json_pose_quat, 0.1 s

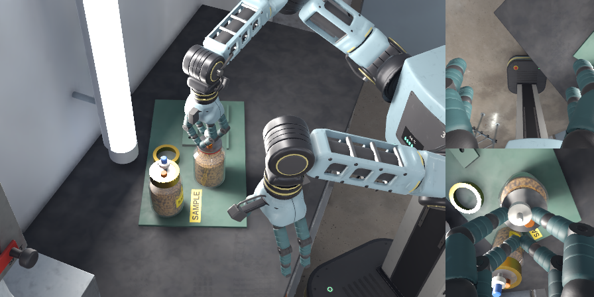R 508 -309 163, -1 -1 -100, -50 87 0, 20, tips 19 -18 131, 19 18 131, -19 6 130, -19 -6 130. L 569 84 321, 0 0 -100, 0 -100 0, 112, tips 19 66 131, 19 -66 131, -19 -66 131, -19 66 131. Base. Camera 909 509 1122, -32 -59 -74, -89 46 2
{"right": {"position": [0.508, -0.309, 0.163], "rotation": [0.009, 0.260, -0.966, 0.004], "gripper": 0.020, "thumb": [0.019, -0.018, 0.131], "index": [0.019, 0.018, 0.131], "middle": [-0.019, 0.006, 0.130], "ring": [-0.019, -0.006, 0.130]}, "left": {"position": [0.569, 0.084, 0.321], "rotation": [0.001, -1.000, -0.001, 0.001], "gripper": 0.112, "thumb": [0.019, 0.066, 0.131], "index": [0.019, -0.066, 0.131], "middle": [-0.019, -0.066, 0.131], "ring": [-0.019, 0.066, 0.131]}, "base": [0.000, 0.000, 0.000]}

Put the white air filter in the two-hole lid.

{"right": {"position": [0.508, -0.308, 0.157], "gripper": 0.005, "thumb": [0.019, -0.011, 0.129], "index": [0.019, 0.007, 0.128], "middle": [-0.019, -0.002, 0.126], "ring": [-0.019, 0.001, 0.127]}, "left": {"rotation": [0.000, -1.000, -0.001, 0.001]}}
